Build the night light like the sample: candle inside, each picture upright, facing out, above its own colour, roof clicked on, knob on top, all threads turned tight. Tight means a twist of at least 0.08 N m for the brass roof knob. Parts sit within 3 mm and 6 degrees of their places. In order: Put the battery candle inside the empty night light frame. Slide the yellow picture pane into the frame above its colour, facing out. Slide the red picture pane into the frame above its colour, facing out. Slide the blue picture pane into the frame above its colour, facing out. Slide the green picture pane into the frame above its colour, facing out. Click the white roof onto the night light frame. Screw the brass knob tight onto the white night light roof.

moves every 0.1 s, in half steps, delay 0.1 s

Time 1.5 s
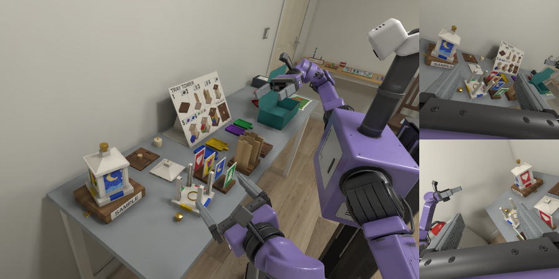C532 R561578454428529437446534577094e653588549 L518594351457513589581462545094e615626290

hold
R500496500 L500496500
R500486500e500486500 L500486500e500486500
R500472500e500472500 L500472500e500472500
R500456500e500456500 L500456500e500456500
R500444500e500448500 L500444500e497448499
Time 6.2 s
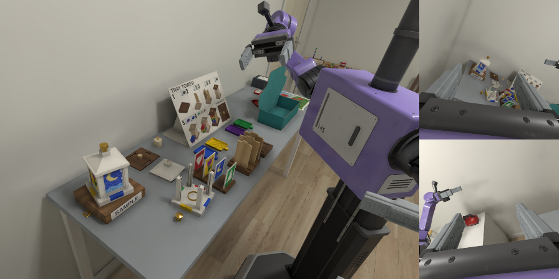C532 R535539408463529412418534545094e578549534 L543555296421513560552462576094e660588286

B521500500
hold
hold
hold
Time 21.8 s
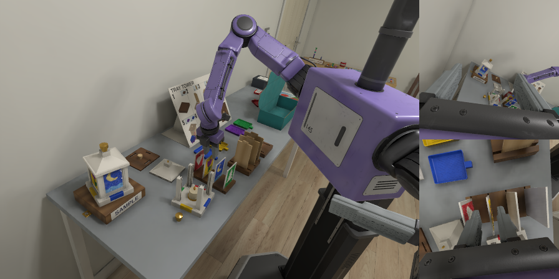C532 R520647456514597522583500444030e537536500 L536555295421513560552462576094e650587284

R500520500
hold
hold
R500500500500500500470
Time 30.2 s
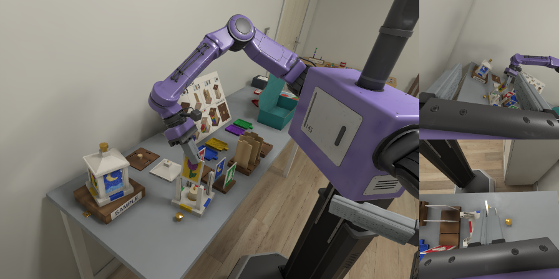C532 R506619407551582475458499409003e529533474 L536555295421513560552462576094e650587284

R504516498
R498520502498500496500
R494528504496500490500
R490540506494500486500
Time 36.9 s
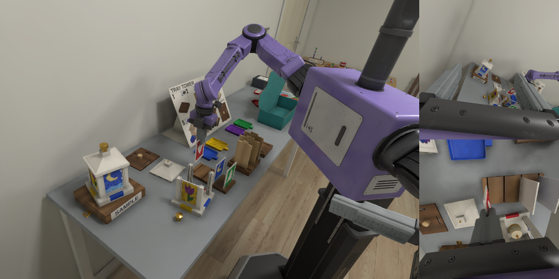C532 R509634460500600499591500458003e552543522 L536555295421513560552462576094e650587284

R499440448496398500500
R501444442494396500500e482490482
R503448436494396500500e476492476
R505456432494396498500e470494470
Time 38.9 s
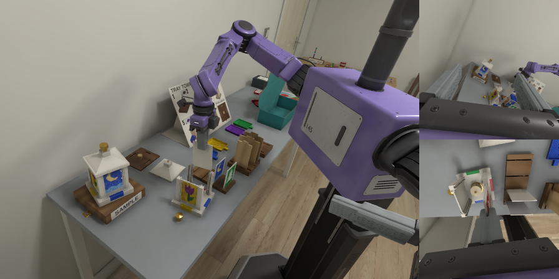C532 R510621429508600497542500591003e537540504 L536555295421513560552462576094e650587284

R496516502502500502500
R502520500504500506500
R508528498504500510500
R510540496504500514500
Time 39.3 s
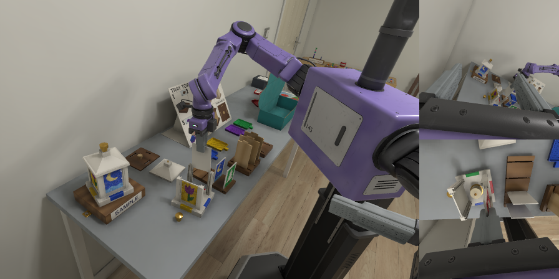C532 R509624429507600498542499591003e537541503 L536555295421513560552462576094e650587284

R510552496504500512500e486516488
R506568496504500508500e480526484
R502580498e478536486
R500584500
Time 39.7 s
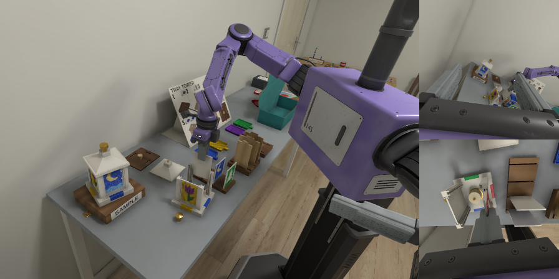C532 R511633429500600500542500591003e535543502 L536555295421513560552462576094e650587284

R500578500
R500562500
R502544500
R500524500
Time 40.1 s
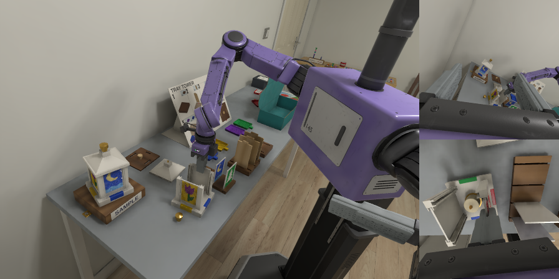C532 R511646429500600501542499591003e531549498 L536555295421513560552462576094e650587284

hold
hold
hold
hold
R500504500500500500513
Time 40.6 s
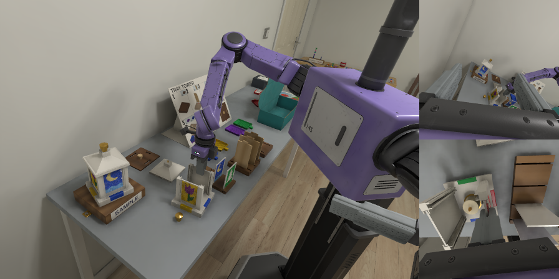C532 R511648429500600500542500591003e530550498 L536555295421513560552462576094e650587284

hold
hold
hold
R502488500
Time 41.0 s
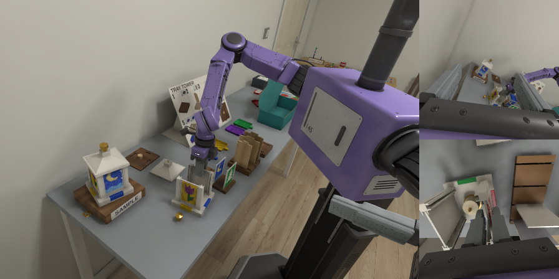C532 R510648429500600500542500591016e530550498 L536555295421513560552462576094e650587284

R500474500
R500458504500506500514
R500446508500518502500e518474520
R502446518502538504500e520470518
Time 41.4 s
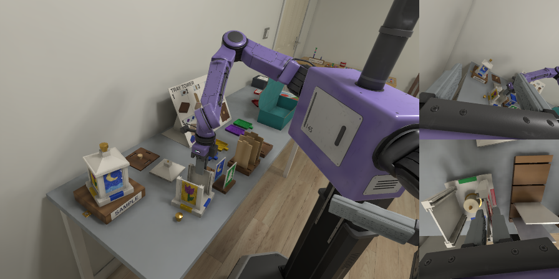C532 R511645429500600500542500591020e531548498 L536555295421513560552462576094e650587284

R504456528506560508500e522464518
R509470540508578508500e522460512
R513480548510590508500e522460508
R519488552512596508500e520462504
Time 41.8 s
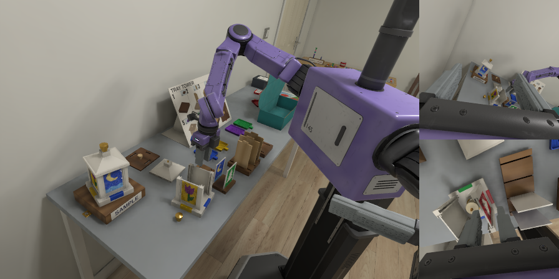C532 R511637433497600503567500574030e535542502 L536555295421513560552462576094e650587284

R525496552514598506500e516464498
R535502548516598504500e512462492
R541504543516596502500e508464482
R548506535516596500500e504466476
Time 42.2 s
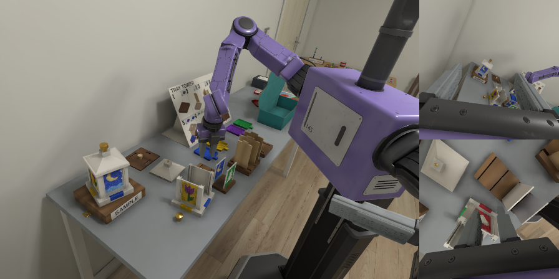C532 R515636442497599512597500526030e538536502 L536555295421513560552462576094e650587284

R552510527514594498500e502468474
R552512519514588498500e498476472
R548514511512576496500e494484474
R540518507508560496500
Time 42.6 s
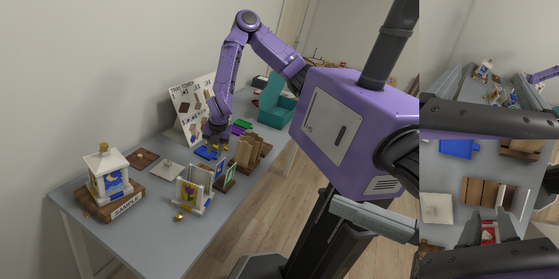C532 R524637447506598520596500471030e539531498 L536555295421513560552462576094e650587284

R530522504506540496500
R520520502502522498500
hold
R504504500500502500500
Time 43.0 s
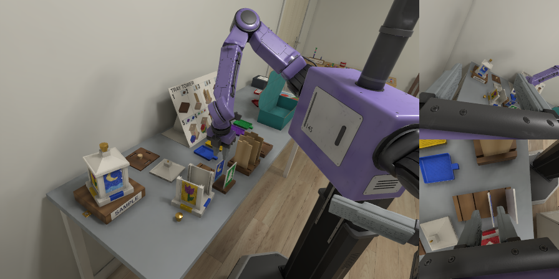C532 R529640448514597521583500445030e537530495 L536555295421513560552462576094e650587284

hold
hold
hold
R498512502
R496526502
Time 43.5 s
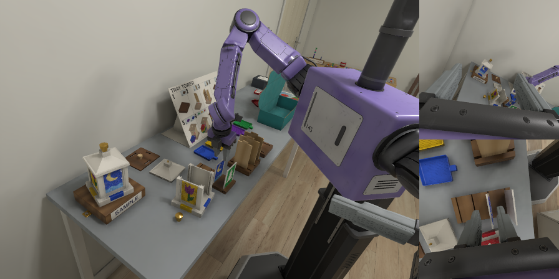C532 R530641448514597521583500444030e537530495 L536555295421513560552462576094e650587284

R496542502
R498550500
R498546500e480528490
R500536500
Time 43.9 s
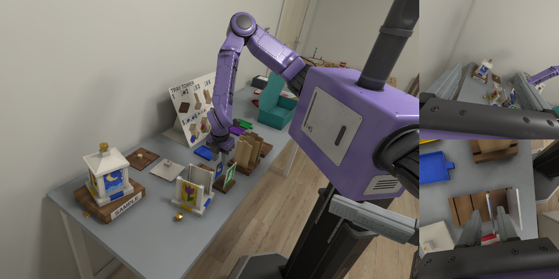C532 R529648448514597521583500444030e534533493 L536555295421513560552462576094e650587284

R500520500
hold
hold
R500500500500500500470
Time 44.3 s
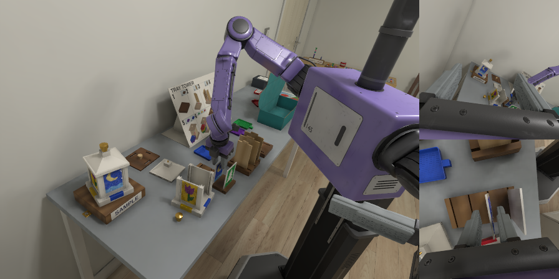C532 R529651448514597521583500444030e532536491 L536555295421513560552462576094e650587284

hold
hold
hold
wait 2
R500486502
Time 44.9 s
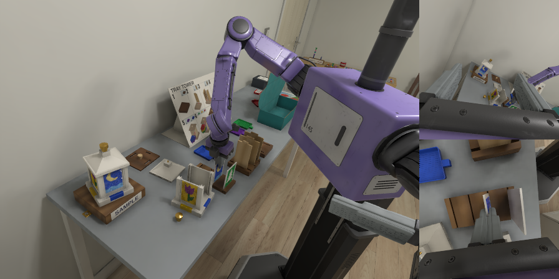C532 R529651448514597521583500444003e532536491 L536555295421513560552462576094e650587284

R500466502
R500430500e532460524
R500402500e546446533
R500374500e559438539
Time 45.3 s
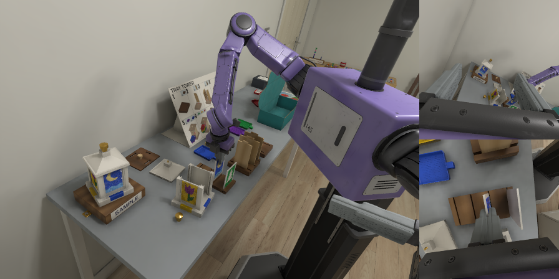C532 R529644448514597521583500444003e535533493 L536555295421513560552462576094e650587284

R500362498e568436537
R496368492e562442525
R492386480e546454507
R479416450498494500500
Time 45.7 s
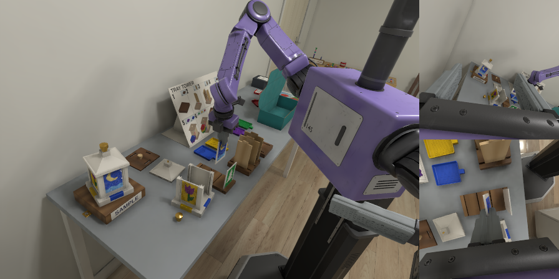C532 R529622447514597521583500444003e546523500 L536555295421513560552462576094e650587284

R465444418496488502500
R454478389492480504500
R450506375490476506500e445512409
R454524381490478506500e445524413
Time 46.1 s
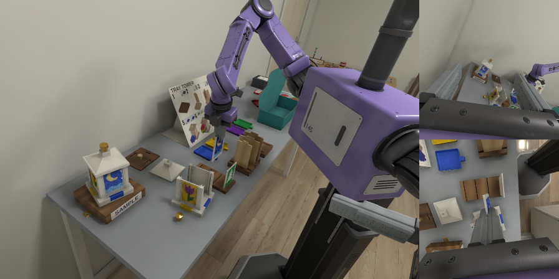C532 R523613434511597520587500451003e545518492 L536555295421513560552462576094e650587284

R461530399490484504500e453528423
R473524428e467522442
R483518452e479516460
R490510474498500502500e488510478
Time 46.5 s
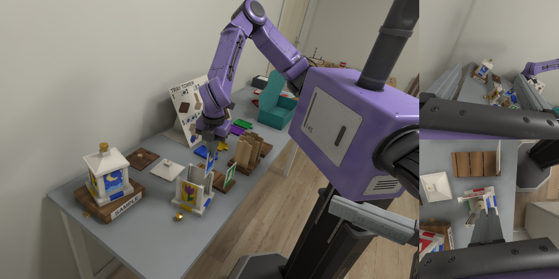C532 R517617417508598516591499458003e537522478 L536555295421513560552462576094e650587284

hold
hold
hold
hold
R502504500
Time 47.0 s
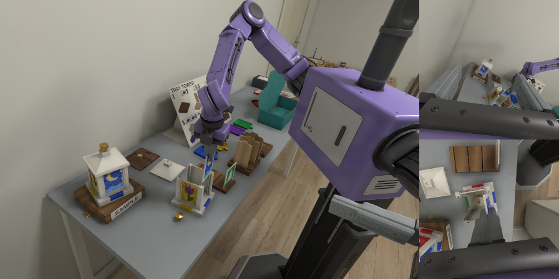C532 R516618415507598516591500458003e536523475 L536555295421513560552462576094e650587284

R502506500
R504510502
R502512504
R502514506
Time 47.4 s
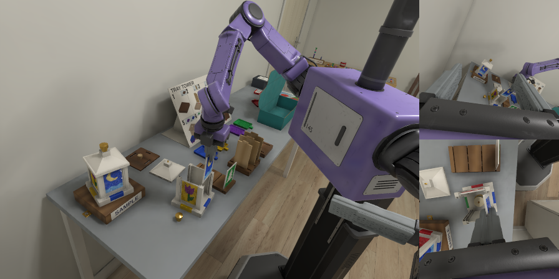C532 R516619415507598516591500458003e536523475 L536555295421513560552462576094e650587284

R502514506
R502514506
R502516504502500498500
R500520498506500496500
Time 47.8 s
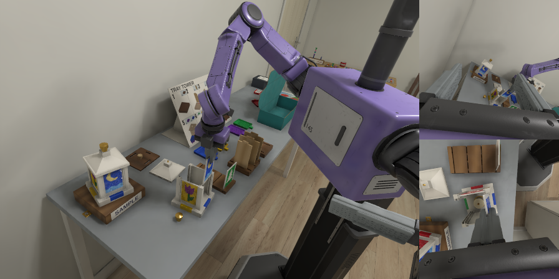C532 R517622416507598516591500458003e535524475 L536555295421513560552462576094e650587284

R498528494510500494500
R496540492512500494500
R496552492512500496500
R498570496e475542464
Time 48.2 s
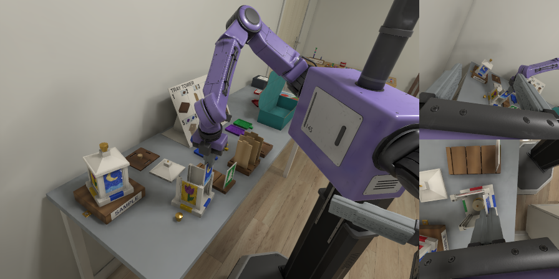C532 R516627415510597521591499458003e533526471 L536555295421513560552462576094e650587284

R500582498
R500584500
R500578500
R500562500
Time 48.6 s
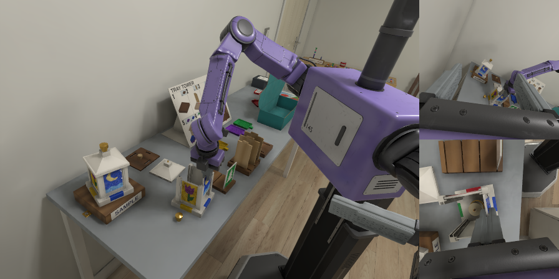C532 R516641414511597523591500458003e529534465 L536555295421513560552462576094e650587284

R500544500
R500524500
hold
hold
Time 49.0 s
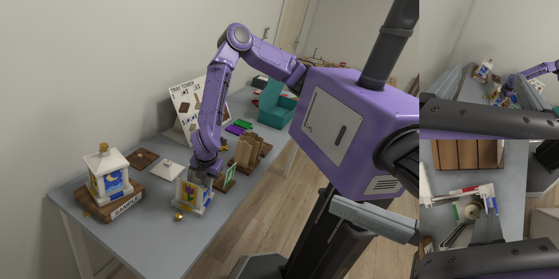C532 R516647414511597523591500458003e527538462 L536555295421513560552462576094e650587284

hold
hold
R500504502500500498513
hold
hold
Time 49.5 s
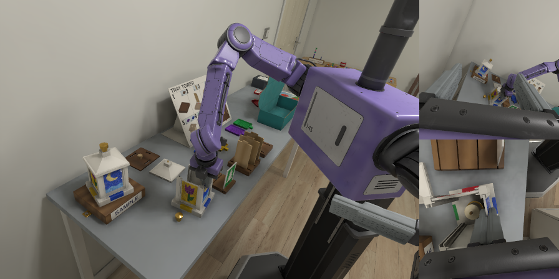C532 R516648414511597523591500458016e527538462 L536555295421513560552462576094e650587284

hold
R500492500
R500476500e504490512
R504458504500500500514e510474522
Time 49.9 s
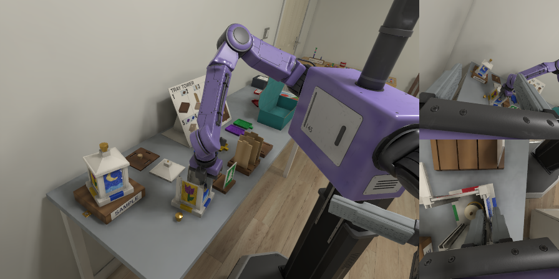C532 R516648414511597524591499458016e527539462 L536555295421513560552462576094e650587284

R510440514e516462532
R528436536e523448548
R553442567500502500500e531442570
R577464589500508500500e537446583
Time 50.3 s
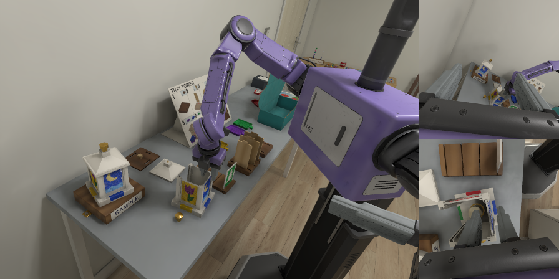C532 R519638418511597523591500458030e529533466 L536555295421513560552462576094e650587284

R591492599500516500500e535460582
R589518593500522500500
R579532579502524500500
R561532559502520498500
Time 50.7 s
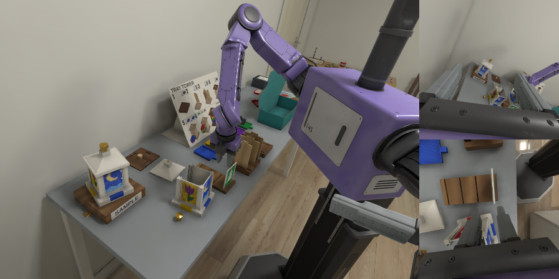C532 R533637434512597522587500450030e535526480 L536555295421513560552462576094e650587284

R543524541
R526516524
R514508512500502500500
hold
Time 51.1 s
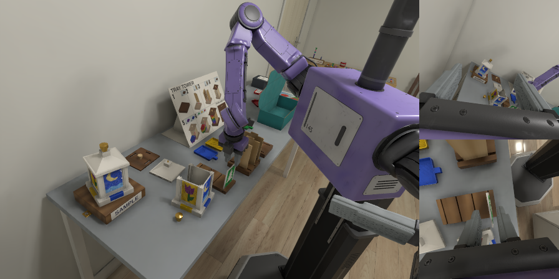C532 R540641440515597521583500444030e536525484 L536555295421513560552462576094e650587284

hold
hold
R498512502
R496524502e486520494
R496540502e478530488
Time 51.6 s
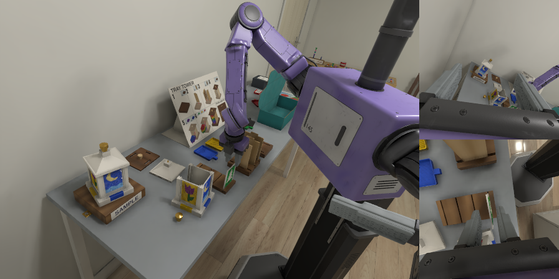C532 R540641441514597521583500444030e536525484 L536555295421513560552462576094e650587284

R496548502
R498546502
R500536500
R500520500
